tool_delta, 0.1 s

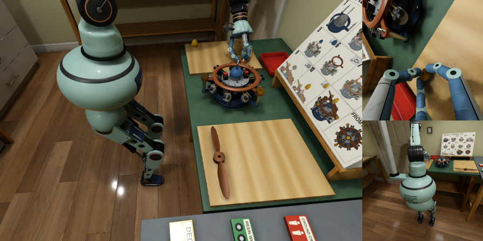R 249 500 818, 6 77 -64, -8 64 76, 17, tips 0 -11 142, 18 5 145, -18 5 145. Base. Camera 1342, -3 74 67, 100 4 0

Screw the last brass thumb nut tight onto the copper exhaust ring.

R501503499519500500484i487498495m513498495 B500500500
